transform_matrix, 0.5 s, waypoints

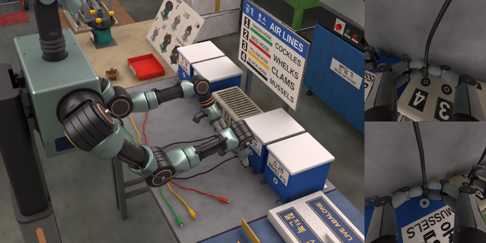R 644 -69 52, 29 40 -87, -3 91 41, 8, tips 0 -13 129, 12 11 131, -12 12 131. L 643 68 51, 28 -33 -90, 4 94 -34, 7, tips 0 13 130, 12 -10 130, -12 -12 132. Base. Camera -76 -1109 1202, 33 71 -62, 91 -42 0
right matrix: -0.957 -0.033 0.288 0.644 0.088 0.913 0.398 -0.069 -0.276 0.406 -0.871 0.052; gripper: 0.008; thumb: 0.000 -0.013 0.129; index: 0.012 0.011 0.131; middle: -0.012 0.012 0.131
left matrix: -0.958 0.035 0.285 0.643 -0.065 0.940 -0.335 0.068 -0.279 -0.339 -0.898 0.051; gripper: 0.007; thumb: 0.000 0.013 0.130; index: 0.012 -0.010 0.130; middle: -0.012 -0.012 0.132
base: 0.000 0.000 0.000

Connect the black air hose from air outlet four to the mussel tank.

right matrix: -0.957 -0.025 0.291 0.661 0.096 0.913 0.395 -0.073 -0.275 0.406 -0.871 0.052; gripper: 0.000; thumb: 0.000 -0.001 0.122; index: 0.012 0.001 0.125; middle: -0.012 0.001 0.126
left matrix: -0.959 0.043 0.281 0.660 -0.057 0.940 -0.337 0.070 -0.279 -0.339 -0.899 0.051; gripper: 0.000; thumb: 0.000 0.001 0.123; index: 0.012 -0.001 0.126; middle: -0.012 0.001 0.125
